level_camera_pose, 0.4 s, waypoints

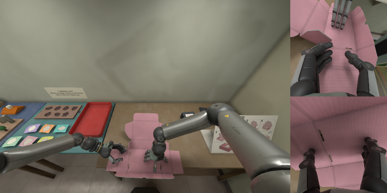R 75 784 220, 0 100 2, -99 -1 16, 126, tips 0 -76 145, 23 74 147, 0 74 147, -23 74 146. L -162 747 232, 82 57 -10, -3 -13 -99, 33, tips 0 26 145, 23 -24 147, 0 -24 147, -23 -25 147. Base. Head 0 41. Camera 801, 0 66 75, 100 0 0
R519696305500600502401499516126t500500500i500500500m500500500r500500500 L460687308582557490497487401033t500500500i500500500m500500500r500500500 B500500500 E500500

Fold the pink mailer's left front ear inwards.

R519699305501600503401500517117t500512504i500485505m500498501r500499501 L446689294582557508507504400034t500501501m500500501r500500501 E500501
